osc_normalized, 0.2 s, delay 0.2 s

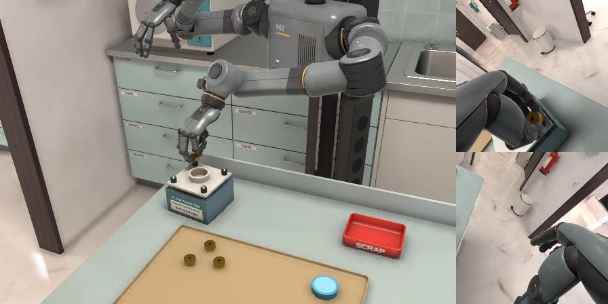R 478 -225 1187, 1 0 -100, 100 0 1, 96, tips 17 -13 122, 29 106 123, 6 107 125, -18 107 121. L 573 66 980, -1 -1 -100, -99 -11 1, 18, tips 18 -31 123, 25 -64 124, 6 -65 125, -13 -40 59. Base. Camera 1141 962 1570, -53 -70 -49, -78 62 -3

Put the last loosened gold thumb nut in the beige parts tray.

[0.000, 0.000, 0.000, 0.000, 0.000, 0.000, -1.00, 0.000, 0.000, 0.000, 0.000, 0.000, 0.000, 0.000, 0.000, 0.000, 0.000, 0.000, 0.000, 0.004, -0.003, 0.007, 0.003, 0.005, 0.545, 0.94, 0.000, 0.000, 0.000, 0.000, 0.000, 0.000, 0.000, 0.000, 0.000, -0.001, -0.005, -0.010, 0.000, 0.000, 0.000]
